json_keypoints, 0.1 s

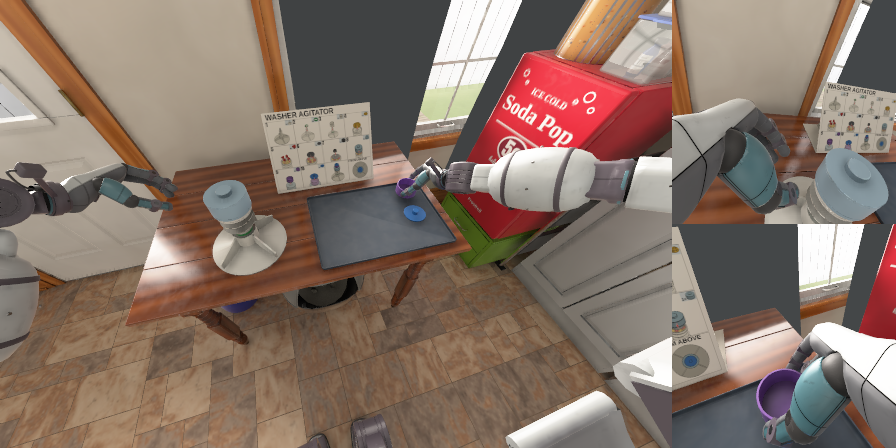R 760 -496 807, 37 43 -82, 74 -67 -1, 49, tips 22 10 153, 21 103 152, 9 54 81. L 725 269 1001, 1 -70 -71, -100 -1 0, 40, tips 21 -28 153, 30 -88 154, 6 -88 154. Base. Head -17 51. Camera 202 -23 1403, 60 -19 -78, -30 -95 0
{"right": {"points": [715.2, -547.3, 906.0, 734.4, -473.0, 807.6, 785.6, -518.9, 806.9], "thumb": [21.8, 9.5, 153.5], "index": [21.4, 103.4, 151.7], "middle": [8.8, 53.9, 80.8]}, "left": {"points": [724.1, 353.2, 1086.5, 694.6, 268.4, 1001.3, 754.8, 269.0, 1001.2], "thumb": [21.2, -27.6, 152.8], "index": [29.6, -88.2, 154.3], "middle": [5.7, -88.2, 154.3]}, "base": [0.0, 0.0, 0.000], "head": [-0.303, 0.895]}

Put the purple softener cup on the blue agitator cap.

{"right": {"points": [713.5, -525.9, 931.0, 738.2, -456.4, 832.6, 778.5, -492.5, 832.0], "thumb": [22.2, 21.1, 153.2], "index": [22.5, 92.7, 151.4], "middle": [8.8, 54.9, 78.8]}, "left": {"points": [723.8, 353.4, 1086.6, 694.3, 268.6, 1001.5, 754.6, 269.2, 1001.4], "thumb": [21.1, -27.7, 152.8], "index": [29.6, -87.9, 154.1], "middle": [5.7, -88.2, 154.1]}}
